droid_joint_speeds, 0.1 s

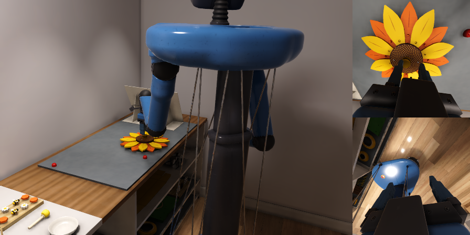R joints 0 -32 128 0 -96 0, 240 -215 768, 0 0 -100, 0 -100 0, 94. L joints -8 20 92 0 -109 -134, 554 150 852, 5 0 -100, -62 79 -3, 42. Torso joints 657. Base. Camera -1100 683 1527, 87 -39 -32, -40 -92 4

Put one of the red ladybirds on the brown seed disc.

[0.01, 0.01, -0.01, 0.00, 0.00, -0.01, 0.00, 0.06, -0.60, 0.77, -0.02, 0.07, 1.07, 0.55, 0.000, 0.000, 0.000, 0.00]
